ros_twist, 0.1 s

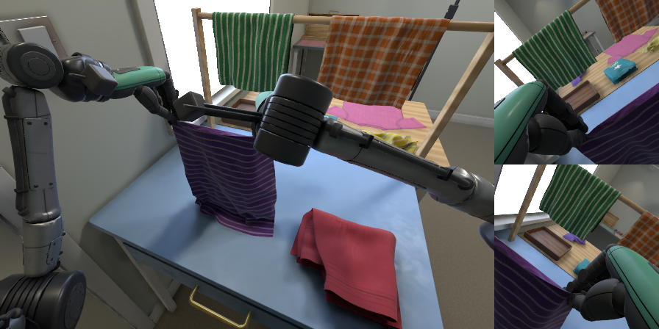R 506 21 1052, 41 12 -91, 91 -6 40, 0, tips 14 42 124, 25 45 124, 3 50 127, -13 47 121, -27 49 110. L 549 199 1070, 32 -25 -91, -83 39 -40, 0, tips 11 -41 125, 20 -48 125, 4 -51 126, -12 -47 122, -27 -49 109. Base. Head 6 32. Camera 155 9 1282, 76 8 -64, 10 -100 -1

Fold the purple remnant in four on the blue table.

right_twist: {linear: {x: 0.072, y: -0.020, z: -0.055}, angular: {x: 0.02, y: 0.07, z: 0.01}}
right_gripper: {position: 0.000}
right_thumb: {thumb_x: 0.000, thumb_y: 0.000, thumb_z: 0.000}
right_index: {index_x: 0.000, index_y: 0.000, index_z: 0.000}
right_middle: {middle_x: 0.000, middle_y: 0.000, middle_z: 0.000}
right_ring: {ring_x: 0.000, ring_y: 0.000, ring_z: 0.000}
right_little: {little_x: 0.000, little_y: 0.000, little_z: 0.000}
left_twist: {linear: {x: 0.062, y: -0.013, z: -0.055}, angular: {x: 0.02, y: 0.06, z: -0.01}}
left_gripper: {position: 0.000}
left_thumb: {thumb_x: 0.000, thumb_y: 0.000, thumb_z: 0.000}
left_index: {index_x: 0.000, index_y: 0.000, index_z: 0.000}
left_middle: {middle_x: 0.000, middle_y: 0.000, middle_z: 0.000}
left_ring: {ring_x: 0.000, ring_y: 0.000, ring_z: 0.000}
left_little: {little_x: 0.000, little_y: 0.000, little_z: 0.000}
cmd_vel: {linear: {x: 0.000, y: 0.000}, angular: {z: 0.00}}
head: {pan: 0.00, tilt: 0.00}
